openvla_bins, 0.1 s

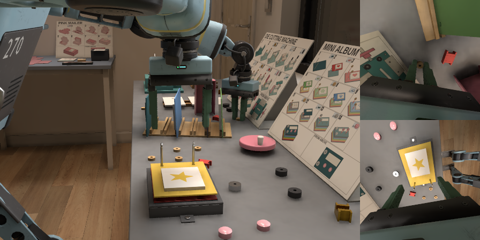R 0 2 736, 0 96 27, -99 4 -11, 87. L 192 -12 1262, 0 96 28, -81 -17 57, 17. Base. Camera 348, 0 -96 -27

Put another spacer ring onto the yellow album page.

128 128 128 128 128 128 201 128 122 126 128 128 128 0 128 128 128
